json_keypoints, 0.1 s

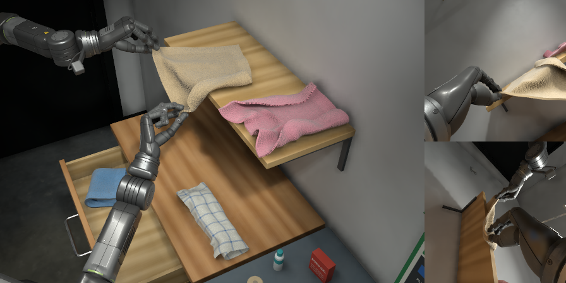R 667 -86 1052, 96 12 24, -22 87 44, 1, tips 15 37 126, 27 51 126, 6 54 127, -10 43 56, -22 42 51. L 678 95 1138, 82 -20 -53, -52 12 -85, 0, tips 15 -37 126, 23 -48 125, 9 -51 127, -10 -43 56, -22 -42 51. Base. Camera 348 -911 1771, 32 66 -68, 89 -45 -1
{"right": {"points": [551.8, -100.9, 1023.2, 669.5, -95.3, 1047.7, 665.0, -77.3, 1056.9], "thumb": [15.5, 37.1, 125.8], "index": [26.8, 51.1, 126.0], "middle": [5.8, 54.5, 127.1], "ring": [-10.4, 42.7, 55.9], "little": [-21.9, 41.9, 51.0]}, "left": {"points": [579.2, 119.5, 1202.0, 672.5, 96.5, 1129.4, 682.9, 94.0, 1146.3], "thumb": [15.3, -37.1, 125.7], "index": [22.9, -48.5, 125.1], "middle": [8.6, -51.4, 126.7], "ring": [-10.0, -43.3, 55.6], "little": [-21.8, -41.8, 51.1]}, "base": [0.0, 0.0, 0.000]}

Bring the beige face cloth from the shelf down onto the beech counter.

{"right": {"points": [542.5, -101.7, 1048.2, 662.1, -93.9, 1058.9, 658.5, -77.3, 1069.4], "thumb": [17.8, 64.9, 114.9], "index": [20.6, 37.6, 121.3], "middle": [5.1, 40.7, 119.9], "ring": [-10.6, 43.0, 55.7], "little": [-21.2, 41.1, 51.6]}, "left": {"points": [575.9, 121.3, 1201.8, 669.1, 98.4, 1129.2, 679.5, 95.9, 1146.1], "thumb": [17.4, -64.6, 114.9], "index": [20.2, -36.9, 120.3], "middle": [4.9, -38.3, 119.2], "ring": [-10.0, -42.9, 55.7], "little": [-21.2, -41.0, 51.3]}}
